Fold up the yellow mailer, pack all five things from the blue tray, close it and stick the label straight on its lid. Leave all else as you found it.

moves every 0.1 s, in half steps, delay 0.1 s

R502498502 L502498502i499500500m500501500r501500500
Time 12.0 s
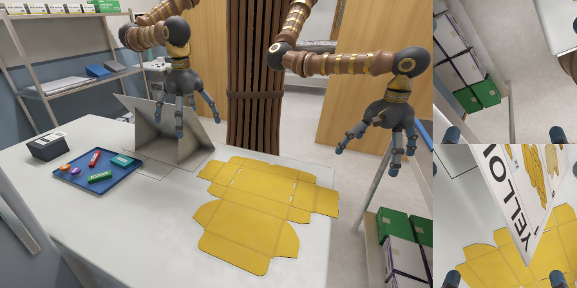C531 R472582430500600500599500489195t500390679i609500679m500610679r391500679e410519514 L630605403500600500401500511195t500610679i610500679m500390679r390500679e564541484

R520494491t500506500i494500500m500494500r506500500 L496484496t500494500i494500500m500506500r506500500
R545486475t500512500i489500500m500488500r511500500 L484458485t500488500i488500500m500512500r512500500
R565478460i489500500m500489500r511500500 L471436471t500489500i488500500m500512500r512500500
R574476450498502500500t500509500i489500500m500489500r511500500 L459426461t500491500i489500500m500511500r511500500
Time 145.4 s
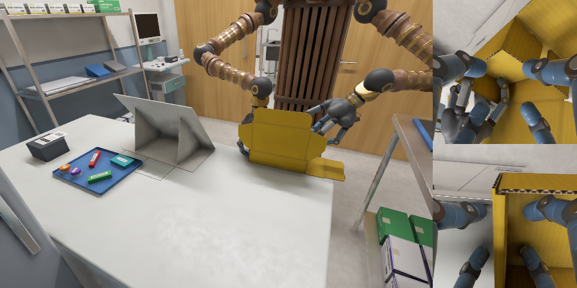C531 R539633453496600502537503407066t500457679i543500679m500543679r457500679e485544537 L594611441440580511569558457065t500542678i543500679m500458679r457500679e732559463

Ri504508502 L582522507456480503500e593502591
L576522506458480503500
L572518504458480501500e564534612
L570520504460482501500e557518602
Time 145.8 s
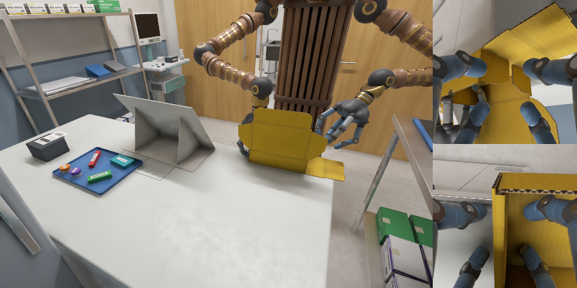C531 R539633453496600502537503407066t500457679i543500678m500543678r457500679e485544537 L612615441439575475575545451065t500543678i543500679m500458679r457500679e754558483

Ri503508503 L562518502464484501500e545520603
L554516502470486501500e531526599
L534512501480490501500e516518566
hold
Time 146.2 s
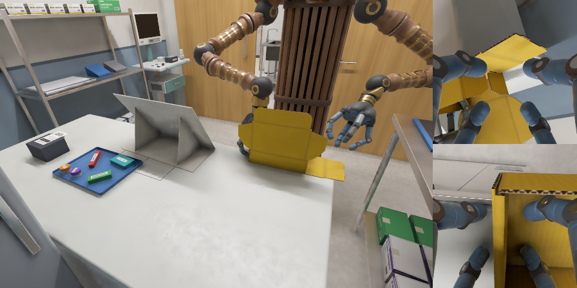C531 R539633453496600502537503407066t500457679i543500678m500543678r457500679e485545537 L626618441442565451580533450065t500543678i543500679m500458679r457500679e764563505

hold
hold
L500500500
Ri503507503
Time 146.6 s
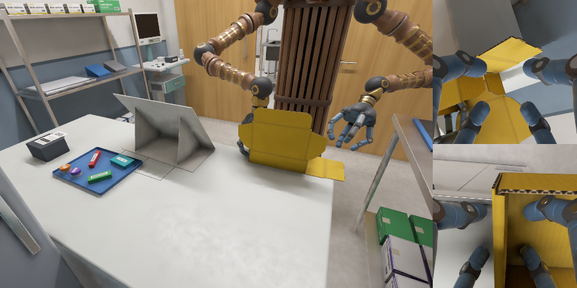C531 R539633453496600502537503407066t500457679i543500678m500543678r457500679e485545537 L626618441442564449580532450065t500543678i543500679m500458679r457500679e765563508

hold
L500500500
Rm505518506
Ri503507504
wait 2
Lt500502500i502500500m500508501r498500500
Ri504507503
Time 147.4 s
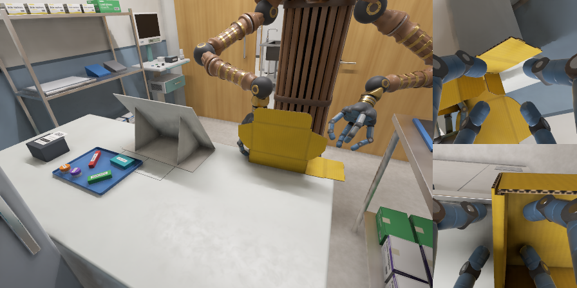C531 R539633453496600502537503407066t500457679i543500679m500543679r457500679e485545537 L626618441442564449580532450065t500543678i543500679m500458679r457500679e765563508

Lm500517493
Lm500517492
Lm500517492
Lm500516491
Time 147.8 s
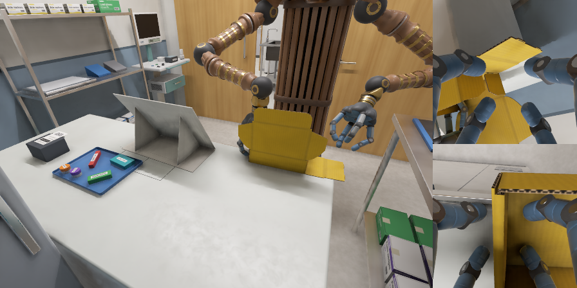C531 R539633453496600502537503407066t500457679i543500679m500543679r457500679e485545536 L626618441442564449580532450052t500545678i544500679m500473674r455500679e765563508

Lm500516490
Lm500515489
Rm505519505 Lm500514489
Lm500513488
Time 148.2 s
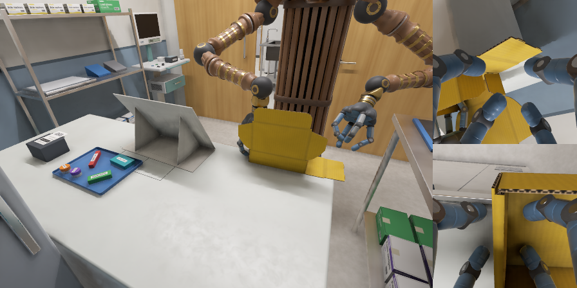C531 R539633453496600502537503407066t500457679i543500679m500543679r457500679e485545537 L626618441442564449580532450034t500545678i544500679m500492664r455500679e765563508

Lm500513487
Ri504507502 Lm500512487
Lm500511486
Lm500510486
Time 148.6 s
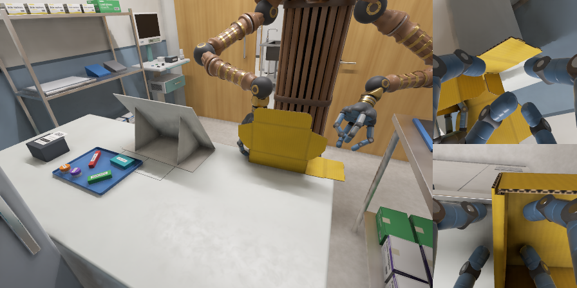C531 R539633453496600502537503407066t500457679i543500679m500543679r457500679e485545536 L626618441442564449580532450020t500545678i544500679m500505651r455500679e765563508

Lm500509486
Ri504507503 L498502500m500508485
Lm500507485
Lm500507485
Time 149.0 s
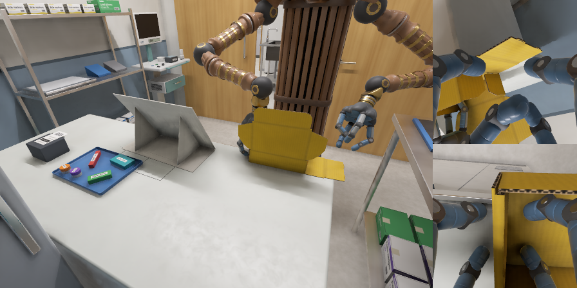C531 R539633453496600501537503407066t500457679i543500679m500542679r457500679e485545537 L626618441442564449580532450007t500545678i544500679m500518632r455500679e765563508

Rm505520505 L498500500m500505486
hold
L496516494496496494500m500502494e490510490
Ri503507503 L494548484490492486500e473524477
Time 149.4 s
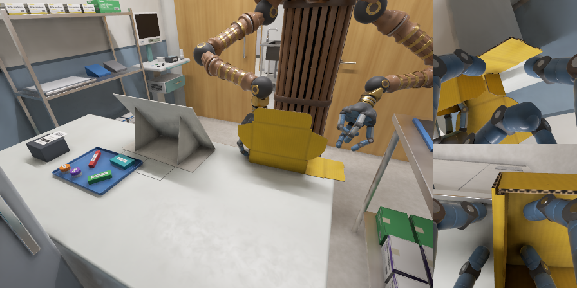C531 R539633453496600502537503407066t500457679i543500679m500543679r457500679e485545537 L626619441442564449580532450000t500545678i544500679m500525615r455500679e765563508

Rm504520505 L489566472485490482500e461528461
L485566460486490484500e453538463
L479546453490492488500
L476520447494496494500
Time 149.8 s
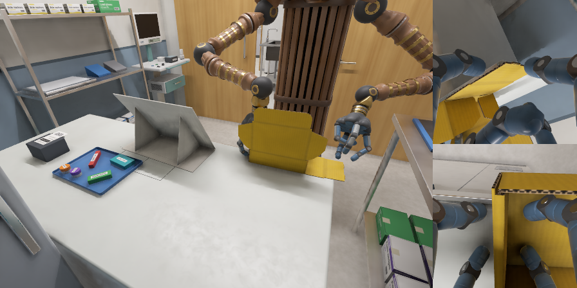C531 R539633453496600502537503407066t500457679i543500679m500543679r457500679e485544537 L625630434452565440586519453000t500545678i545500679m500526613r455500679e758569501

L479488453
Ri503506503 L483458471
L486438488
L480430499502500500500
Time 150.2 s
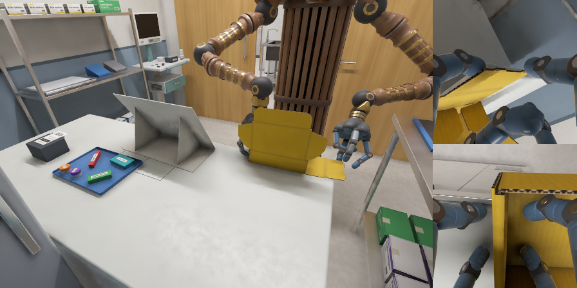C531 R539633453496600502537503407066t500457679i543500679m500543678r457500679e485545537 L621629425455564438587516454000t500545678i545500679m500526613r455500679e752570494

L472430503504500500500
L466432505504502498500i498499500e473504471
L458438509506502498500i496498499
Rm504521505 L450444514506500500500i495498499
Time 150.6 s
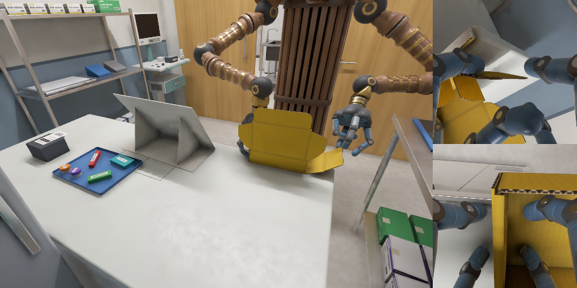C531 R539633453496600502537503407066t500457679i543500679m500543679r457500679e485545537 L616616425455566439587517454000t500545678i546501679m500526613r455500679e749568486

L444452514506500502500i494497499
L438460516504498504500i494497499
L437470518508496512500i496498499
Rm505521506 L439484518515496522500i500499499
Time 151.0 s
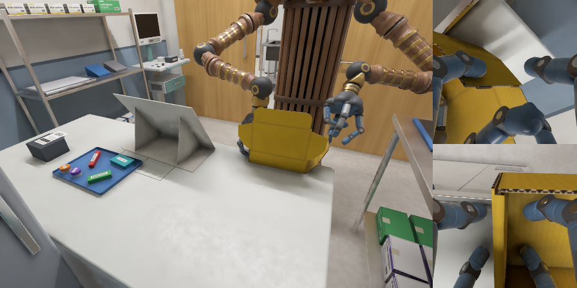C531 R539633453496600502537503407066t500457679i543500678m500543678r457500679e485544537 L604603429455568443587519454000t500545678i542499679m500526613r455500679e738570477

L448498512525496531500i504500500
Ri503506504 L464510505535496539500i508501501
L476518499543496541500i511502502
L482524495549498536500i511501502
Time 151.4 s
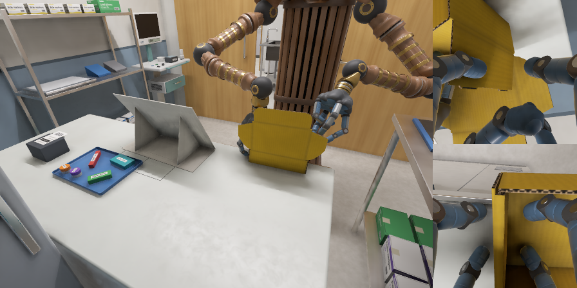C531 R539633453496600502537503407066t500457679i543500679m500543678r457500679e485545537 L593602432442567454582545463000t500545678i543500678m500526613r455500679e733578481

L484528492555498528500i511499503
L484528492559496516500i508496503
Ri504505503 L486528492560496506500i503494502
L486530494560496500500i497492501
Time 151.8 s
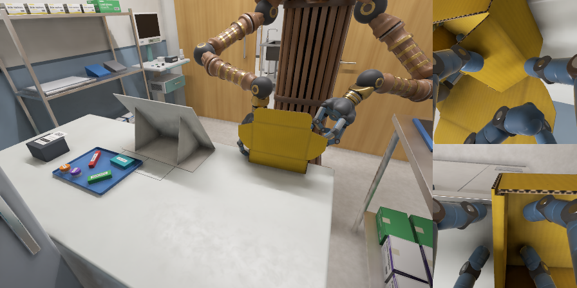C531 R539633453496600502537503407066t500457679i542500679m500543679r457500679e485545537 L589607431430567475571569486000t500545678i550502679m500526613r455500679e734578482

L490532494560494492500i492493500
Ri504505503 L496536496557492482500i488497498
L498536496551490474500i488504497
L498536496545490469500i490511496
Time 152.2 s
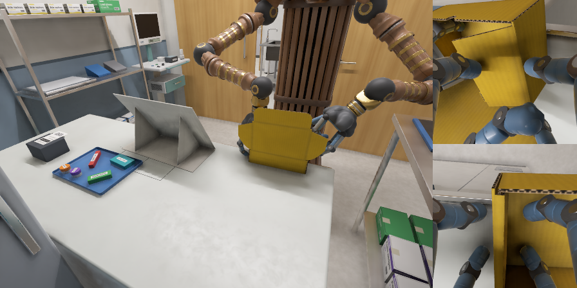C531 R539633453496600502537503407066t500457679i543500679m500543679r457500679e485544537 L587615431434575508574562525000t500545678i544493680m500526613r455500679e726573471

L494530500527492461500i497513496
L488522506498496450500i506513498e437428416
Ri504505503 L484516508478500443500i512512500
L484520508472502441500i518508504
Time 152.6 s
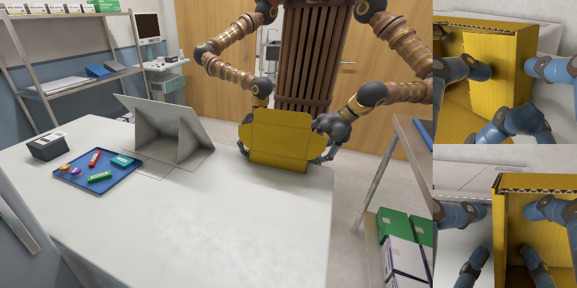C531 R539633453496600502537503407066t500457679i543500679m500543679r457500679e485544537 L587621432457588520585533540000t500545678i537503675m500526613r455500679e714564456

L488528504474500443500i516500504
L494534500474500447500i509490504e386440447
Ri504505503 L508528494474502449500i499487503e391434455
L524512487476502449500i492487502e397438465
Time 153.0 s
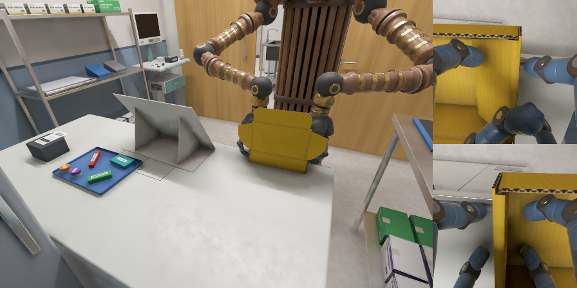C531 R539633453496600502537503407066t500457679i543500679m500543679r457500679e485544537 L586626432492599505593506537000t500545678i553507678m500526613r455500679e692549442

L524498485481500459500i491488501
L514496492i488494499
hold
Ri504504502
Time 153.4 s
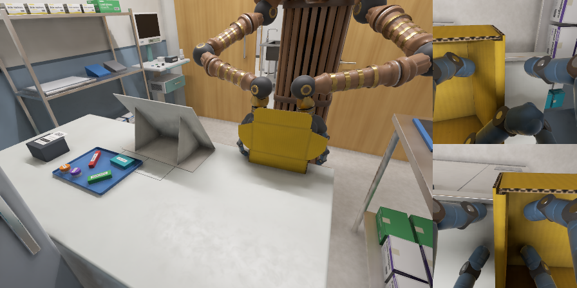C531 R539633453496600502537503407066t500457679i543500679m501543679r457500679e485545537 L591628430523597490591482537000t500545678i551488681m500526613r455500679e677540437

hold
Rm504521505 L504506496498500496500
Ri503504503 L506514496496500490500
Rm503521506 L508520494496500490500
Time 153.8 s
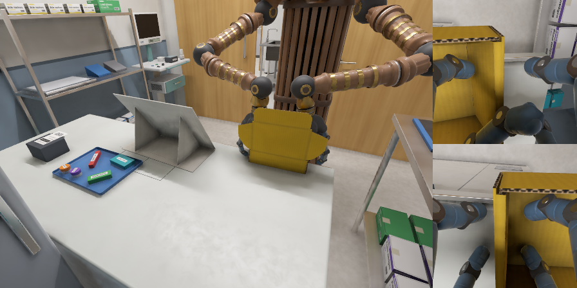C531 R539633453496600501537503407066t500457679i544500679m501543679r457500679e485545537 L591628430524596490591481537000t500545678i551487681m500526613r455500679e676540437

L510524494
Ri502503503 L510526496
Rm502520505 L510526498
L510526496m500499502
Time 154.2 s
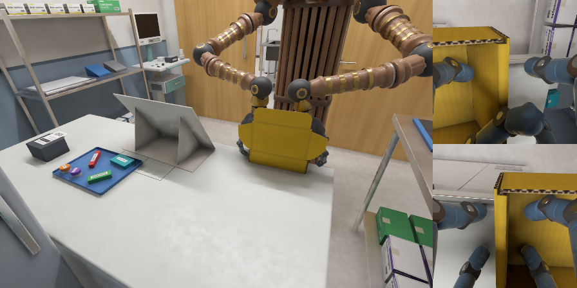C531 R539633453496600501537502407067t500457679i544501679m501543679r457500679e485545537 L591630429527596489590479538000t500545678i548484680m500526612r455500679e674541437

Ri502502503 L512526494m501498505
Ri502502503 Li496504501m501497508
Lm502496511
Rm502519505 L512524494m502495514
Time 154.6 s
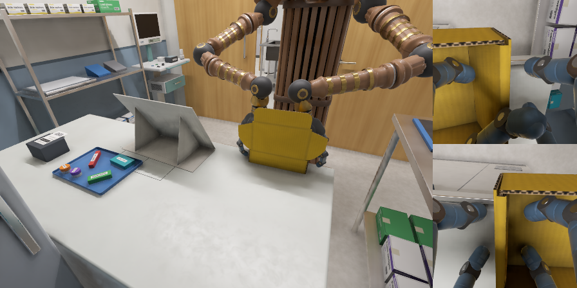C531 R539633453496600501537502407067t500457679i543501679m500544679r457500679e485545537 L591631430526596490590479537000t500545678i547485679m500527610r455500679e674541438

L514516494m502494515
Ri502501503m502519506 L516502494496500498500
L520498491498500500500
L526502489500502500500m497501498e520490497
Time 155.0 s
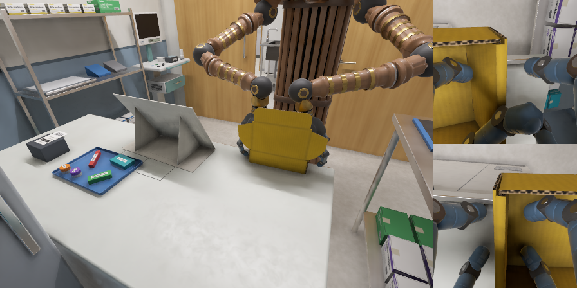C531 R539633453496600501537502407067t500457679i543501679m500543679r457500679e485545537 L591630429526596489590479538000t500545678i549483680m501526613r455500679e675541437

L526504489500502500500m495503493
Lm495504488
Lm499502495
Lm501500501
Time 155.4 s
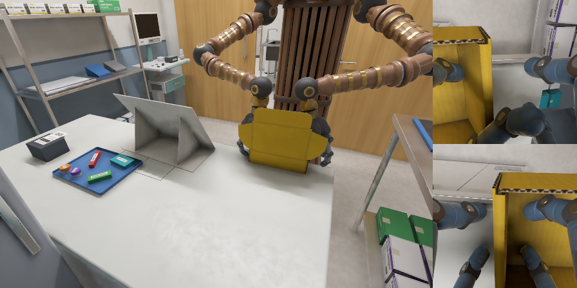C531 R539633453496600501537503407066t500457679i543500679m500543679r457500679e485544537 L594629428524596489591481538000t500545678i556476680m498527611r455500679e679540437

Lm502499504
Lm502498504
hold
R502500500500500500500i501502503m501521505 L502500500500500500500
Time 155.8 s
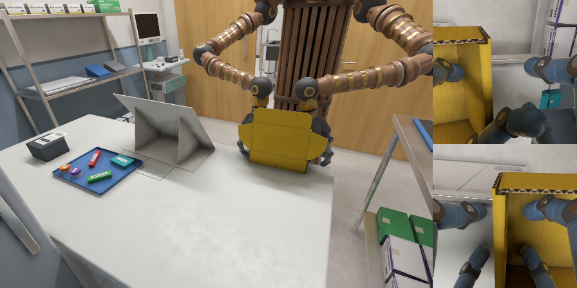C531 R539633453496600501537503407066t500457679i543500679m500543679r457500679e485544537 L594629428524596490591481538000t500545678i556476680m499527611r455500679e679540437

hold
Ri499499500m498513502 L502500502
Ri498498498m498501501 Li495501499
R502506504m498499500
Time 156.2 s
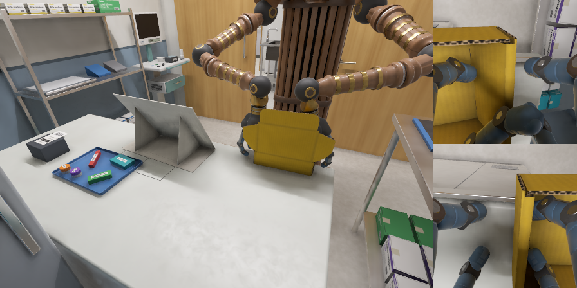C531 R539632452498600500537501407078t500457679i544502682m502555682r457500679e484545538 L594629427524597490591482538000t500545678i546485680m500526613r455500679e680540437

Ri499498497m497495499
R498514504504500506500m497493499 L502500502
R496532510508502512500m497490498 L508502502500502498500
R494544514510502514500i499499499m497488498 L510504502
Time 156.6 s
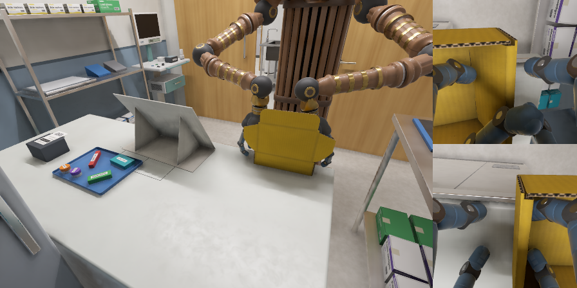C531 R540633452497600500537501407078t500457679i543500679m502555681r457500679e485545537 L594629428524596490591481538000t500545678i545484680m500526613r455500679e680540437

R492544516512502512500i499500500m496487499 L506504502500502498500
Rm496485500 Li497505500
R491542516i500501502m496482500
Rm496480499
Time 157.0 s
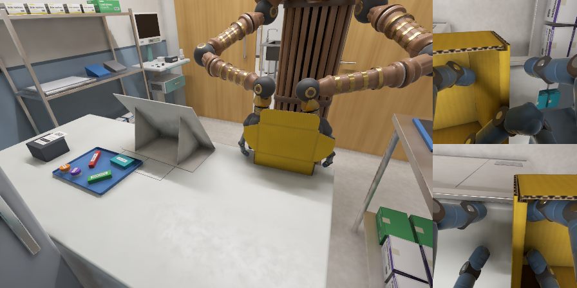C531 R540633452494600499536501407077t500457679i542499677m502554679r457500679e485545537 L596630428525596489591481537000t500545678i544482679m500526613r455500679e680540437

Ri501501502m495478499
Rm495476498 L498498502500492506500
Ri502502502m495474497 L498496504505470520500
Ri502503503m495473497 L498494504507454532500
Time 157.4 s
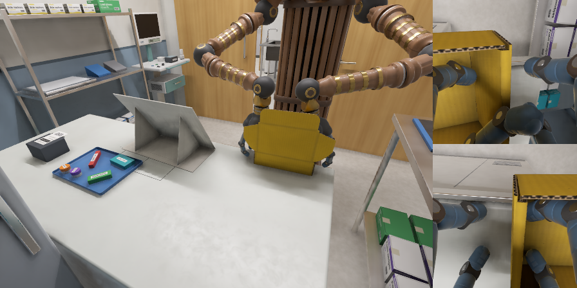C531 R540633451495600498537500407076t500457679i542498678m501553680r457500679e485545537 L596630428524597489590482539000t500545678i544483680m500526613r455500679e681540437

Rm495473496 L498494504507446536500e577546528
Ri503501503m497481497 L496496504507454532500
Ri504500504m499485497 L496498502505474518500i496500499
Ri505501504m500488498
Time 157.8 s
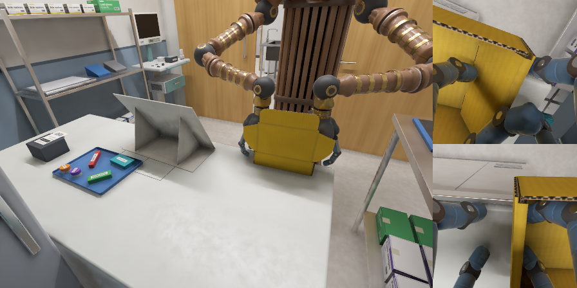C531 R540633452495600500537502407062t500457679i540501677m497538678r457500679e486545536 L595629429505600499575497566000t500545678i546486681m500526613r455500679e695549443

Ri506501505m501491499
Ri507501505m502492499
Ri507501505m502494499 Li502513498r508500501
Ri508501505m502495500 Li497513499
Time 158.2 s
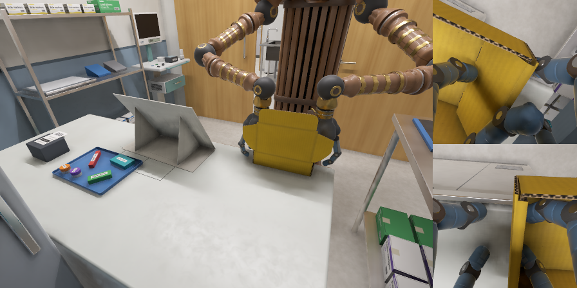C531 R540633452495600502537503407059t500457679i540500677m497536678r457500679e486545536 L594629430500600500571500571000t500545678i545486681m500526613r455500679e697551443

Rm503496500 Li492513502r508500501
Ri509500506m503497501 Lr508500501
Ri509500506m503498501 Lr508500501
Ri509499506m504499501 Lr508500501
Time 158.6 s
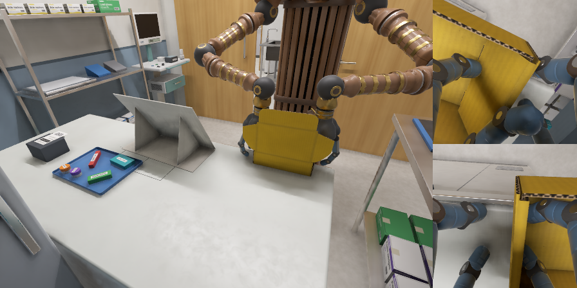C531 R540633452495600502536504407060t500457679i541501677m498537677r457500679e486545536 L594629429500600500571500571000t500545678i544494683m500526613r463500680e697551443

Ri510499506m504500501 Li494506499r508500500
Ri510498506m504500502 Lr508500500
Ri511498506m504501502 Li495505500r510500499
Ri511497506m505502502 Li495507500r511500498
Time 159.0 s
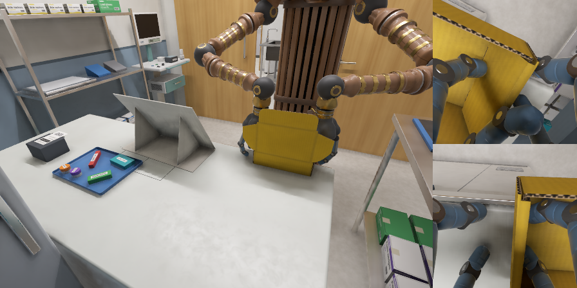C531 R540633452495600503536504407062t500457679i541502678m498538677r457500679e486545536 L594629430500600500571500571000t500545678i541498683m500526613r473500681e697551443

Li494508500r512500496
Ri512496507m505503503 Li494508500r513500495
Rm505504503 Li494508500r513500495
Ri512495507m506505503 Li494508500r512500495
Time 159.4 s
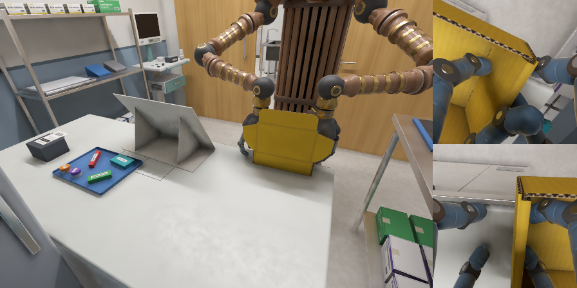C531 R540633452495600503536504407062t500457679i541502678m499539677r457500679e486545536 L594629430500600500571500571000t500545678i538504684m500526613r486500678e697551443

Ri513494507m506506503 Li495508499r513500494
Rm506507503 Li494508499r514500492
Ri514494507 Li494508498r516500490
Ri514493507m505508504 Lr517499489
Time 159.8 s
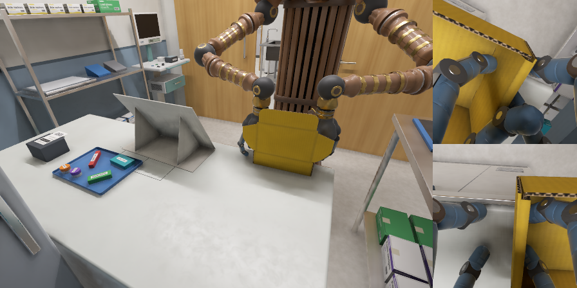C531 R540633452495600503536505407062t500457679i541502678m500539678r457500679e486545536 L595629429500600500571500571000t500545678i536510685m500526613r491501677e697551443

Rm505509504 Li494506498r516497489
Ri515492507 Lr516495489
Rm504510504
Ri515491506
Rm504511504
Ri516490506m504512504
Rm503512504
Rm503513504 Li499500500r492500501
Ri516489506m503514504 Li499500500
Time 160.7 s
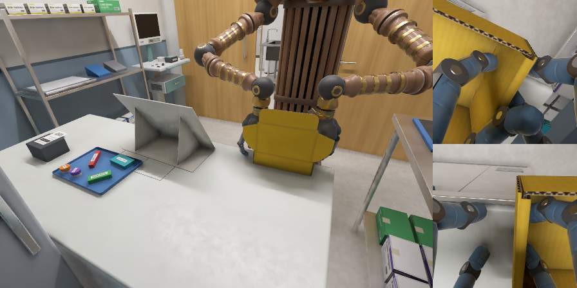C531 R539633452495600503535505407063t500457679i542502679m501540678r457500679e486545536 L595629429500600500570500571000t500545678i537511686m500526613r492501676e697551444

Ri517489506m502514504 Li500501500r492500501
Ri517488506m502515504 Lr492500501
Ri517487506 Li500501500r492500500
Rm501516504 Lr492500500
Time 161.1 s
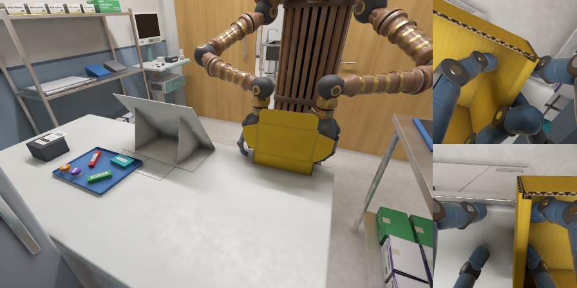C531 R539633452496600503535504407064t500457679i542503679m502540678r457500679e486545536 L594629430500600500571500571000t500545678i537511686m500526613r483501677e697551443

Ri517486506m501516505 Lr492500500
Rm500516505 Lr492500500
Ri518485506m500517505 Lr492500500
Lr492500499
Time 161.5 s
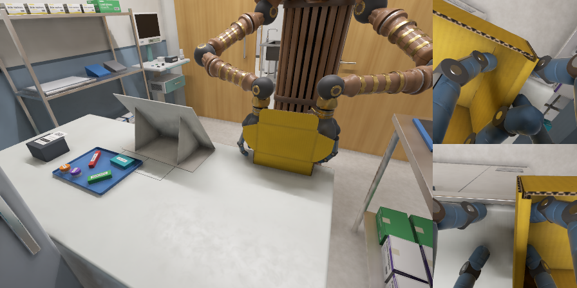C531 R539633452496600503535504407064t500457679i542502679m502541678r457500679e486545536 L594629430500600500571500571000t500545678i537511686m500526613r474501677e697551443

Ri518484506m499517505 Lr492500499
Rm499518505 Lr490500500
Lr489500501
Ri519483505m498519505 L500500500498500498500r490500502
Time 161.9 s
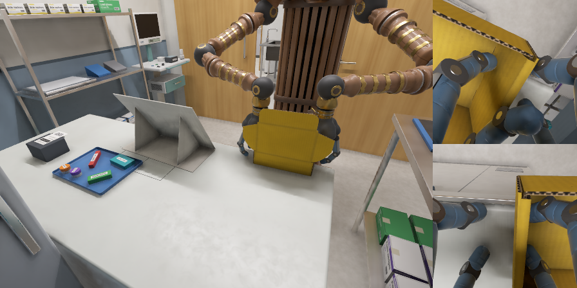C531 R539633452496600503535504407064t500457679i542502679m501541678r457500679e486545536 L594629430500600500571500571000t500545678i538511686m500526613r464501676e697551443

L504500498496498490500r493500501
Ri519482505 L508500494491496482500
Ri520482505m498520505 L508500492489494478500
L512502492489494476500i496501499
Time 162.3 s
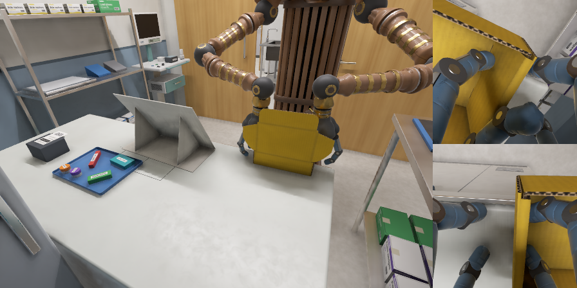C531 R539633452495600503535504406064t500457679i542502678m502541678r457500679e486545536 L595628429508600496569497572000t500545678i542511687m500526613r455501677e694549442

Ri520481505m497521505 L514504492489494476500
L514506490489494478500e458480487
Ri520480505m496521505 L514510490e474484491
Rm495521506 L514512492496500492500e488494496
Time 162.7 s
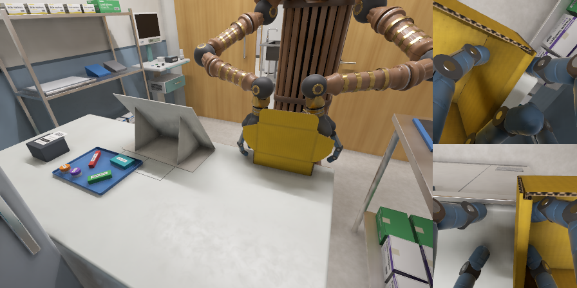C531 R539633453496600502535504406065t500457679i543502678m502542678r457500679e486545536 L596627428521597492565492576000t500545678i550512688m500526613r455501677e685545439

Ri519480505 Le494504500
Ri519480505m494521506
Rm494521506
Rm493521506 L512508494
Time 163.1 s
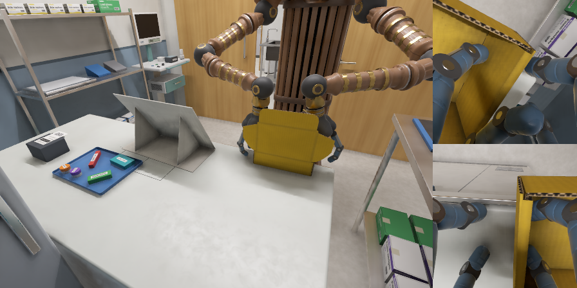C531 R539633453496600502535504406065t500457679i543500678m502542678r457500679e486545536 L597627428521597492565492576000t500545678i551511688m500526613r455501677e685545439

Rm493522506 L514504494
L516502494
Rm493523506 L516500494
L516500492496502494500
